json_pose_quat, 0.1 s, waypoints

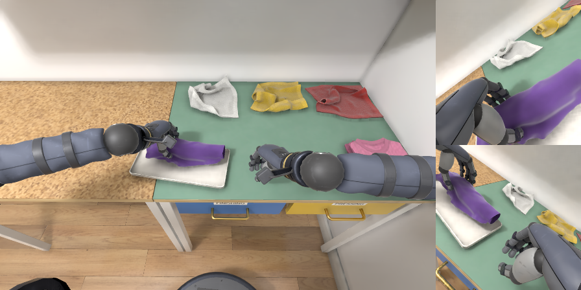R 438 -75 887, 1 22 -97, 94 33 9, 17, tips 15 31 125, 21 63 126, 4 63 125, -13 63 122, -27 65 110. L 526 190 867, 12 -16 -98, -99 9 -14, 52, tips 17 -12 124, 21 -79 125, 4 -79 126, -13 -78 122, -28 -73 109. Base. Head 5 52. Camera 125 6 1401, 61 5 -79, 9 -100 0
{"right": {"position": [0.438, -0.075, 0.887], "rotation": [0.061, -0.571, -0.813, -0.095], "gripper": 0.017, "thumb": [0.015, 0.031, 0.125], "index": [0.021, 0.063, 0.126], "middle": [0.004, 0.063, 0.125], "ring": [-0.013, 0.063, 0.122], "little": [-0.027, 0.065, 0.110]}, "left": {"position": [0.526, 0.190, 0.867], "rotation": [0.008, 0.667, -0.738, 0.099], "gripper": 0.052, "thumb": [0.017, -0.012, 0.124], "index": [0.021, -0.079, 0.125], "middle": [0.004, -0.079, 0.126], "ring": [-0.013, -0.078, 0.122], "little": [-0.028, -0.073, 0.109]}, "base": [0.000, 0.000, 0.000], "head": [0.086, 0.906]}

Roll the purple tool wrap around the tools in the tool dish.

{"right": {"position": [0.437, -0.074, 0.886], "gripper": 0.016, "thumb": [0.015, 0.031, 0.124], "index": [0.021, 0.061, 0.126], "ring": [-0.013, 0.062, 0.122]}, "left": {"position": [0.526, 0.190, 0.869], "rotation": [-0.018, 0.663, -0.737, 0.135], "gripper": 0.038, "thumb": [0.017, -0.048, 0.115], "index": [0.020, -0.060, 0.123], "middle": [0.004, -0.067, 0.123], "ring": [-0.012, -0.073, 0.121], "little": [-0.027, -0.074, 0.109]}, "head": [0.075, 0.899]}
